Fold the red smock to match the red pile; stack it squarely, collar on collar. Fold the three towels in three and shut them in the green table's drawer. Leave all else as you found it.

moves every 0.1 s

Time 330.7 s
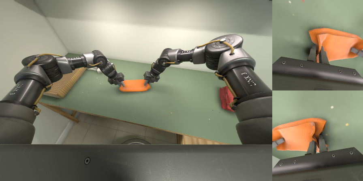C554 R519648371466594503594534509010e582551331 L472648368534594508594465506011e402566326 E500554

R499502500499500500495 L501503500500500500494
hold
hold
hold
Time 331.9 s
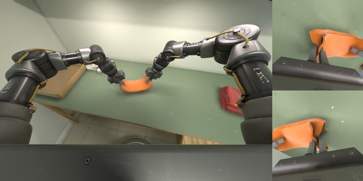C554 R521637369465594499592534517009e585542329 L475637361533594510593465514010e399560325 E500554

R508489496500490500500 L511488481500490500500
R508488496500490500500 L511488481500490500500
R509488495500490500500 L512489480499490501500
R509489495500490500500 L513489480500490501500
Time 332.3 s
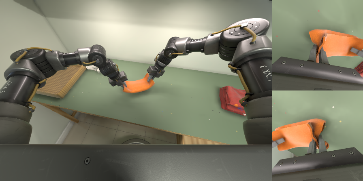C554 R524633368466594495589534529009e587538329 L479633354532594515590465526010e400559326 E500554

R509489496500490500500 L513490480500490500500
R508490496500490500500 L513491480500490500500
R507493496500489499500 L514493481499490500500
R507495496500488499500 L516494481499489500500e522488507
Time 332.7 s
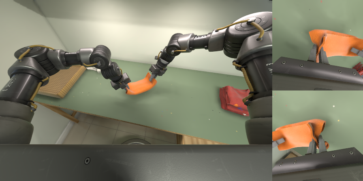C554 R528629366467594490585535540009e587535328 L485629346529594519586465538010e405557328 E500554

R508497496500488500500 L517496481500488500500e524482508
R508498496500488500500e501500500 L518498480500488500500e529482509
R508498496500488500500 L518499480500488500500e531483508
R508498496500488500500 L518499480499489500500e535481507
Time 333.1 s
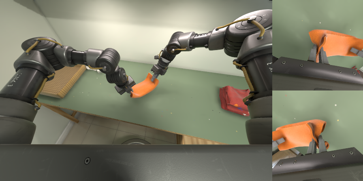C554 R530628364469594485577535553009e587534328 L491628339526594524579465550010e415551331 E500554

R508499496500488500500 L518498481499488500500e536477505
R508499496501488500500e498498500 L518498480499488500500e540477503
R507498496501488500500e499501500 L518498480500488501500e541481503
R507498497500489500500e499501500 L517499481500489501500e540483501
